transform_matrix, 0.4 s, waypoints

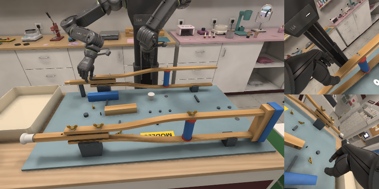R 476 -347 169, -6 -14 -99, 93 -36 -1, 11, tips 13 21 105, 13 53 105, 5 37 62, -8 34 56, -18 33 50. L 391 -13 218, -8 9 -99, 99 -9 -9, 40, tips 12 -13 104, 17 -66 106, 3 -66 106, -11 -67 102, -23 -68 92. Base. Camera 1207 -118 551, -83 5 -55, 7 100 -1
right matrix: 0.358 0.931 -0.063 0.476 0.922 -0.364 -0.136 -0.347 -0.149 -0.010 -0.989 0.169; gripper: 0.011; thumb: 0.013 0.021 0.105; index: 0.013 0.053 0.105; middle: 0.005 0.037 0.062; ring: -0.008 0.034 0.056; little: -0.018 0.033 0.050
left matrix: 0.098 0.992 -0.083 0.391 0.991 -0.090 0.094 -0.013 0.086 -0.091 -0.992 0.218; gripper: 0.040; thumb: 0.012 -0.013 0.104; index: 0.017 -0.066 0.106; middle: 0.003 -0.066 0.106; ring: -0.011 -0.067 0.102; little: -0.023 -0.068 0.092
base: 0.000 0.000 0.000

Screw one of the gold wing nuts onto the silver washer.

right matrix: 0.631 0.767 -0.117 0.492 0.743 -0.641 -0.193 -0.348 -0.223 0.035 -0.974 0.103; gripper: 0.000; thumb: 0.013 0.024 0.104; index: 0.013 0.052 0.105; middle: 0.005 0.037 0.063
left matrix: 0.098 0.992 -0.083 0.391 0.991 -0.090 0.094 -0.013 0.086 -0.092 -0.992 0.218; gripper: 0.041; thumb: 0.013 -0.012 0.104; ring: -0.011 -0.066 0.102
